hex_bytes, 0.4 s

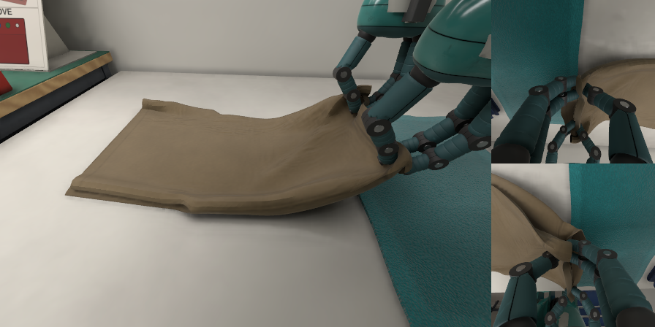R 181 142 302, -2 99 -14, 99 1 -10, 0, tips 0 -19 143, 12 -3 144, -12 -3 145. L 169 141 182, 3 99 16, -100 1 10, 0, tips 0 18 144, 12 1 145, -12 3 143. Base. Head 6 40. Camera 1040, 0 64 76, 100 0 0

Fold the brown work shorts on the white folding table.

7D46DF714800800800FFF8008008008008008008008008007DD91D70A800800800FFF800800800800800800800800800800800800800800
